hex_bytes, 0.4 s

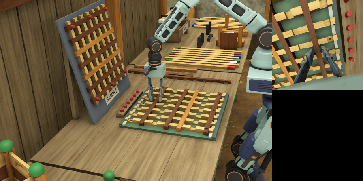R 57 822 1679, 0 100 0, -94 0 35, 34. Base. Camera 873, -2 42 91, 100 6 0

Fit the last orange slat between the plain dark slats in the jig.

5ED8476707F6800982C0B800800800
